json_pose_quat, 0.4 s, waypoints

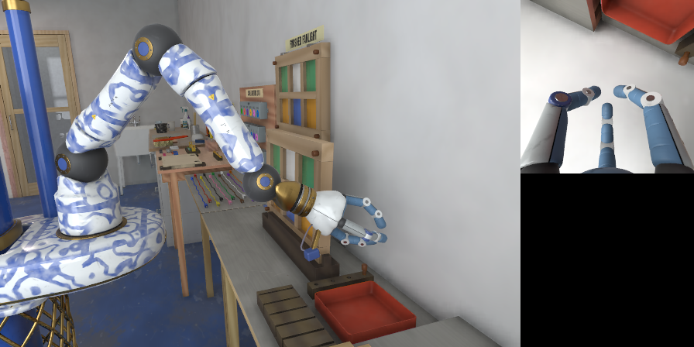R 632 -340 979, 86 -23 -46, 25 97 -1, 23, tips 0 -19 146, 17 9 147, -17 10 147. Base. Camera 231 -914 1263, 27 94 -22, 96 -29 -4
{"arm": {"position": [0.632, -0.340, 0.979], "rotation": [0.516, 0.107, 0.847, -0.070], "gripper": 0.023, "thumb": [0.000, -0.019, 0.146], "index": [0.017, 0.009, 0.147], "middle": [-0.017, 0.010, 0.147]}, "base": [0.000, 0.000, 0.000]}

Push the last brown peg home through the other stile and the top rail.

{"arm": {"position": [0.645, -0.364, 0.929], "rotation": [0.383, 0.119, 0.909, -0.114], "index": [0.017, 0.010, 0.147]}}
